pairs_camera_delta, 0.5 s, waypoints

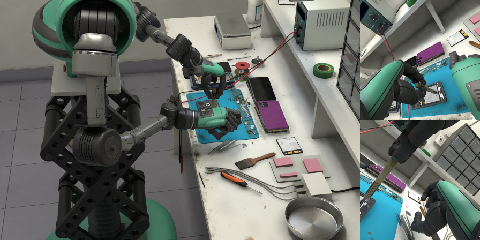R 162 36 1797, 62 59 52, 77 -57 -27, 16, tips 17 25 106, 17 68 107, 6 44 74, -10 41 66, -21 39 60. L 104 -80 1829, 3 77 64, -92 27 -28, 5, tips 15 -38 124, 24 -58 125, 6 -58 125, -10 -43 56, -22 -42 51. Base. Camera 1888, -1 -81 -58

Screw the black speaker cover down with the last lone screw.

R: position x=+0 y=+0 z=+0 thumb thumb_x=+0 thumb_y=-1 thumb_z=+1 index index_x=+0 index_y=+0 index_z=+0 middle middle_x=+0 middle_y=+0 middle_z=+0 ring ring_x=+0 ring_y=+0 ring_z=+0 little little_x=+0 little_y=+0 little_z=+0 | L: position x=+5 y=+1 z=-1 rotation rx=+0.2 ry=+0.1 rz=+0.2 grip=-5 thumb thumb_x=+1 thumb_y=-12 thumb_z=-3 index index_x=-1 index_y=+7 index_z=-2 middle middle_x=+0 middle_y=+5 middle_z=-2 ring ring_x=+0 ring_y=+0 ring_z=+0 little little_x=+0 little_y=+0 little_z=+0 | base forward=+0 left=+0 turn_left=+0.0
